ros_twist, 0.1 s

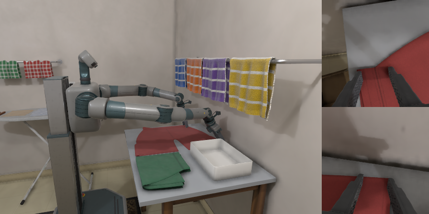R 951 -201 819, 54 1 -84, 1 -100 0, 52. L 831 203 817, 26 1 -97, 1 -100 0, 56. Base. Camera 222 -1351 1392, 23 94 -24, 97 -24 0

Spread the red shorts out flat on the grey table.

right_twist: {linear: {x: 0.003, y: 0.001, z: -0.013}, angular: {x: 0.00, y: 0.00, z: 0.00}}
right_gripper: {position: 0.052}
left_twist: {linear: {x: 0.000, y: 0.000, z: 0.000}, angular: {x: 0.00, y: 0.00, z: 0.00}}
left_gripper: {position: 0.056}
cmd_vel: {linear: {x: 0.000, y: 0.000}, angular: {z: 0.00}}
